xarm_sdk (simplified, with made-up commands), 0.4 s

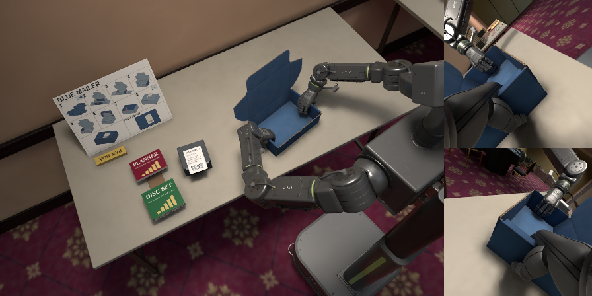R 532 -126 782, -9 -9 -99, -8 99 -8, 5, tips 12 35 102, 17 53 105, 3 53 105, -10 53 103, -24 53 92. L 510 133 776, 1 6 -100, -1 100 6, 3, tips 13 -33 103, 19 -49 104, 3 -49 104, -12 -48 103, -23 -48 91. Base. Camera -73 635 2112, 45 -22 -87, -57 -82 -9
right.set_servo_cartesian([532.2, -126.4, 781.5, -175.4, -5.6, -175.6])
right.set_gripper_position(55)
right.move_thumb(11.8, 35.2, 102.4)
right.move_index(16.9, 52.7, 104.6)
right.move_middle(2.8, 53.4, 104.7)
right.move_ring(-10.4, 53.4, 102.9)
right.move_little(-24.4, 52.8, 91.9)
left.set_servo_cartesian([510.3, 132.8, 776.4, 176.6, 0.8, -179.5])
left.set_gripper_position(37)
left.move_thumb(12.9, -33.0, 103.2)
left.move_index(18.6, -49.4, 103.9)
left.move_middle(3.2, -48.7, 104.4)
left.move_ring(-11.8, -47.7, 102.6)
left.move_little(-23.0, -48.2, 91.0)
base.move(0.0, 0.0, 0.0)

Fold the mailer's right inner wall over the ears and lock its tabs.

right.set_servo_cartesian([528.2, -130.4, 765.8, -175.1, -8.1, -176.3])
right.set_gripper_position(0)
right.move_thumb(16.9, 63.1, 85.4)
right.move_index(16.8, 35.1, 97.9)
right.move_middle(3.8, 44.4, 100.7)
right.move_ring(-9.6, 46.1, 100.4)
right.move_little(-22.4, 50.8, 90.9)
left.set_servo_cartesian([510.6, 135.0, 774.3, 176.8, 0.5, -179.3])
left.set_gripper_position(0)
left.move_thumb(14.7, -59.1, 89.2)
left.move_index(16.9, -33.6, 96.7)
left.move_middle(3.9, -37.8, 98.7)
left.move_ring(-10.4, -42.5, 100.6)
left.move_little(-23.1, -48.3, 91.0)
